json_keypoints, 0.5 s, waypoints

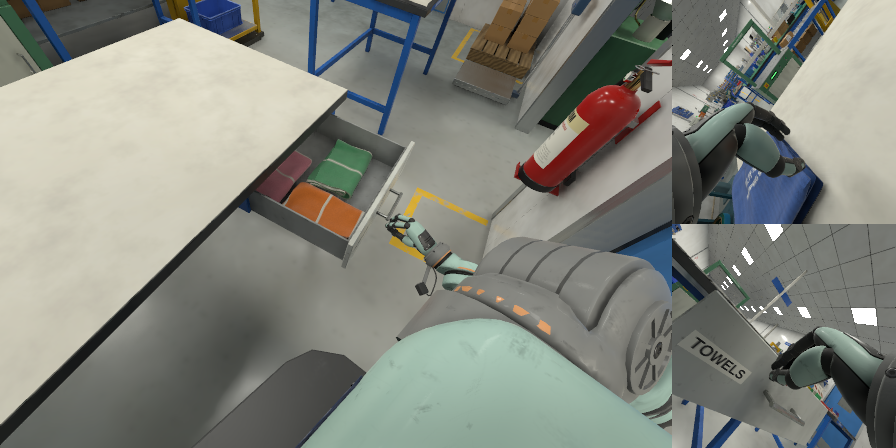R 281 -466 743, 81 -2 -58, 58 -2 81, 0, tips 13 31 105, 17 42 105, 3 42 105. L 468 359 1001, 17 0 -98, -98 0 -17, 38, tips 13 -14 104, 18 -64 105, 4 -65 105. Base. Head -43 49. Camera 138 -53 1308, 34 -45 -83, -67 -73 12
{"right": {"points": [183.8, -463.8, 813.0, 275.4, -466.1, 734.8, 287.1, -466.4, 751.0], "thumb": [12.9, 31.3, 104.7], "index": [17.4, 42.1, 105.1], "middle": [3.2, 41.6, 105.1]}, "left": {"points": [446.7, 360.0, 1119.1, 439.0, 359.4, 995.9, 496.2, 359.6, 1006.0], "thumb": [12.7, -13.7, 104.1], "index": [17.6, -64.2, 105.1], "middle": [3.7, -64.6, 105.1]}, "base": [0.0, 0.0, 0.000], "head": [-0.751, 0.849]}

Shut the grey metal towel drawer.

{"right": {"points": [194.9, -454.9, 758.2, 292.8, -459.6, 688.3, 303.0, -460.2, 705.5], "thumb": [13.8, 47.8, 98.9], "index": [16.5, 32.3, 101.5], "middle": [4.2, 37.4, 102.9]}, "left": {"points": [446.8, 359.8, 1119.2, 438.9, 359.4, 996.0, 496.5, 359.3, 1006.2], "thumb": [12.5, -13.6, 104.2], "index": [18.0, -65.1, 104.9], "middle": [3.6, -65.3, 105.3]}, "base": [-0.4, 0.3, -0.001], "head": [-0.749, 0.850]}
